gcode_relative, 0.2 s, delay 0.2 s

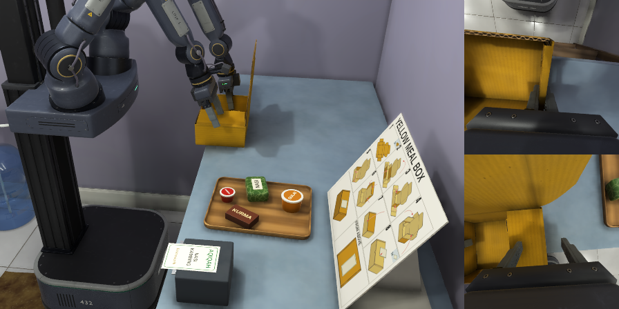R 481 -74 903, 37 0 -93, 0 -100 0, 80. L 499 152 838, 18 0 -98, -1 100 0, 9. Base. Camera 667 -1393 1593, -9 84 -53, 99 11 2

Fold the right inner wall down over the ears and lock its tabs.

T1 G91 G1 X0.8 Y-6.5 Z-18.2 A-0.2 B0.0 C0.0 S80.1
T2 G91 G1 X0.0 Y0.0 Z0.0 A0.0 B0.0 C0.0 S7.8
